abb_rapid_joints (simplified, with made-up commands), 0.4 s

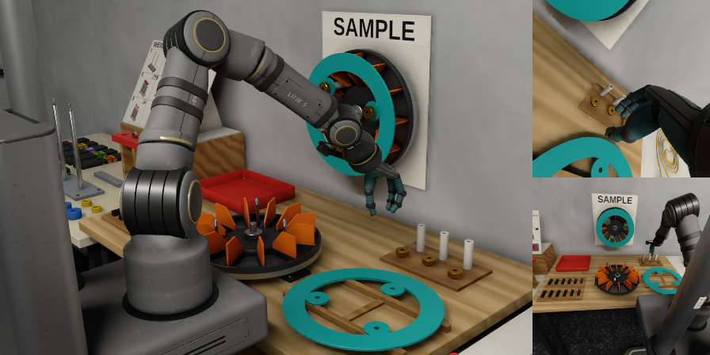R joints -40 32 -46 109 52 17 -31, 553 3 950, 0 1 -100, 99 -17 -1, 30, tips 13 18 105, 18 61 106, 3 60 105. Torso joints 576. Base. Camera -383 -813 1430, 59 74 -31, 78 -63 -4
MoveAbsJ [-40.2,31.5,-46.2,109.1,51.9,16.8,-30.5], v10, fine, tool0;
g_MoveTo 30.1;
Set_thumb [12.6,17.8,104.8];
Set_index [18.0,60.7,105.6];
Set_middle [3.1,60.2,105.1];
Set_torso [575.9];
Set_base [0.0,0.0,0.0];

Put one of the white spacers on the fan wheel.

MoveAbsJ [-38.2,60.8,-58.1,72.8,48.0,35.7,5.0], v400, fine, tool0;
g_MoveTo 29.5;
Set_thumb [12.8,18.0,104.4];
Set_index [18.0,59.8,105.3];
Set_middle [3.1,60.0,105.1];
Set_base [0.0,-0.1,0.0];
